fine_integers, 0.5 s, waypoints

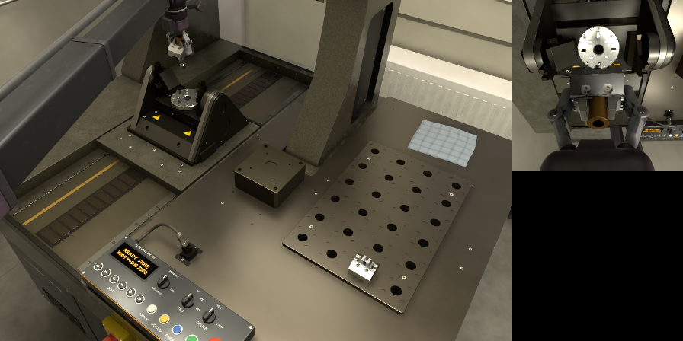R 433 1024 1135, 0 1 -100, 71 -70 0, 54. Camera 488 -152 1737, 10 72 -69, 99 -14 0
43286,102394,113542,-28943,-12106,-72,5372

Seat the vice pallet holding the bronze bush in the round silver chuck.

43287,102396,104368,-28923,-12105,-58,4386
